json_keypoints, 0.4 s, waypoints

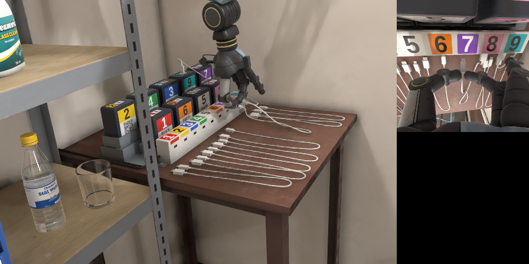R 642 -318 72, -7 -11 -99, -15 -98 12, 4, tips 0 -15 159, 30 101 174, 0 13 160, -30 108 170. Base. Camera 191 822 484, 43 -82 -37, -90 -43 -9
{"arm": {"points": [650.4, -305.0, 191.2, 643.8, -306.0, 70.8, 640.0, -329.6, 73.6], "thumb": [0.0, -14.8, 158.8], "index": [30.3, 100.7, 174.2], "middle": [0.0, 12.6, 160.1], "ring": [-30.3, 107.8, 170.4]}, "base": [0.0, 0.0, 0.000]}

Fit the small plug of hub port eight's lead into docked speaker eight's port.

{"arm": {"points": [676.9, -311.9, 201.1, 664.3, -310.7, 81.4, 662.0, -330.5, 83.1], "thumb": [0.0, -6.8, 152.8], "index": [30.3, 95.9, 175.9], "middle": [0.0, 0.6, 153.1], "ring": [-30.3, 105.9, 171.4]}, "base": [0.1, 0.0, 0.000]}
